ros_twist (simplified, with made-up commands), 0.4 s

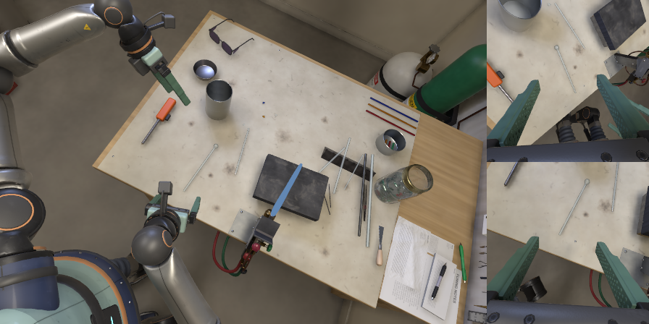R 338 223 939, 30 49 -82, 88 -48 3, 80. L 402 468 1030, 37 -35 -86, 30 -83 46, 80. Camera 340 54 1644, 25 28 -93, 93 -34 15

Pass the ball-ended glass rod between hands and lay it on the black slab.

right_twist: {linear: {x: 0.078, y: 0.082, z: -0.196}, angular: {x: 0.09, y: -0.06, z: -0.33}}
right_gripper: {position: 0.080}
left_twist: {linear: {x: 0.081, y: -0.044, z: -0.107}, angular: {x: -0.20, y: 0.48, z: 0.37}}
left_gripper: {position: 0.080}
